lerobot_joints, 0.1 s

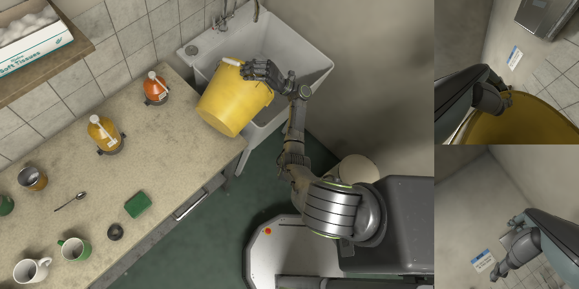R joints 78 14 98 51 -63 75, 681 57 1751, 1 100 -7, 92 2 39, 114, tips 18 -13 147, 25 124 148, 5 125 149, -15 125 145, -33 123 122. L joints 27 -2 67 65 87 -93, 683 410 1123, 17 96 -22, -6 -21 -98, 0, tips 18 -48 146, 23 -66 147, 4 -62 149, -15 -66 145, -33 -64 130. Torso joints 928. Camera -52 543 2111, 38 -3 -92, 3 -100 5
{"right_j1.pos": 77.6, "right_j2.pos": 14.2, "right_j3.pos": 97.5, "right_j4.pos": 51.3, "right_j5.pos": -62.7, "right_j6.pos": 74.6, "right_grip.pos": 100, "right_thumb_x.pos": 17.8, "right_thumb_y.pos": -12.7, "right_thumb_z.pos": 147.0, "right_index_x.pos": 25.1, "right_index_y.pos": 124.1, "right_index_z.pos": 148.4, "right_middle_x.pos": 4.7, "right_middle_y.pos": 124.6, "right_middle_z.pos": 149.1, "right_ring_x.pos": -14.9, "right_ring_y.pos": 125.1, "right_ring_z.pos": 144.7, "right_little_x.pos": -33.4, "right_little_y.pos": 123.0, "right_little_z.pos": 122.4, "left_j1.pos": 27.3, "left_j2.pos": -2.3, "left_j3.pos": 66.7, "left_j4.pos": 65.2, "left_j5.pos": 87.1, "left_j6.pos": -93.0, "left_grip.pos": 0, "left_thumb_x.pos": 17.8, "left_thumb_y.pos": -48.5, "left_thumb_z.pos": 146.4, "left_index_x.pos": 23.0, "left_index_y.pos": -66.1, "left_index_z.pos": 147.4, "left_middle_x.pos": 4.1, "left_middle_y.pos": -61.5, "left_middle_z.pos": 149.5, "left_ring_x.pos": -15.0, "left_ring_y.pos": -65.6, "left_ring_z.pos": 145.4, "left_little_x.pos": -33.1, "left_little_y.pos": -63.6, "left_little_z.pos": 130.1, "t1.pos": 928.1}

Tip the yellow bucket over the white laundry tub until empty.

{"right_j1.pos": 77.6, "right_j2.pos": 14.2, "right_j3.pos": 97.6, "right_j4.pos": 51.2, "right_j5.pos": -62.8, "right_j6.pos": 74.7, "right_grip.pos": 100, "right_thumb_x.pos": 17.7, "right_thumb_y.pos": -12.6, "right_thumb_z.pos": 147.0, "right_index_x.pos": 25.1, "right_index_y.pos": 124.1, "right_index_z.pos": 148.4, "right_middle_x.pos": 4.7, "right_middle_y.pos": 124.6, "right_middle_z.pos": 149.1, "right_ring_x.pos": -14.9, "right_ring_y.pos": 125.1, "right_ring_z.pos": 144.7, "right_little_x.pos": -33.4, "right_little_y.pos": 122.9, "right_little_z.pos": 122.4, "left_j1.pos": 21.6, "left_j2.pos": -0.2, "left_j3.pos": 84.1, "left_j4.pos": 73.2, "left_j5.pos": 85.9, "left_j6.pos": -94.0, "left_grip.pos": 0, "left_thumb_x.pos": 18.2, "left_thumb_y.pos": -77.5, "left_thumb_z.pos": 132.8, "left_index_x.pos": 23.2, "left_index_y.pos": -47.5, "left_index_z.pos": 138.8, "left_middle_x.pos": 5.8, "left_middle_y.pos": -54.1, "left_middle_z.pos": 146.4, "left_ring_x.pos": -13.8, "left_ring_y.pos": -57.5, "left_ring_z.pos": 142.0, "left_little_x.pos": -33.2, "left_little_y.pos": -63.6, "left_little_z.pos": 130.1, "t1.pos": 928.1}
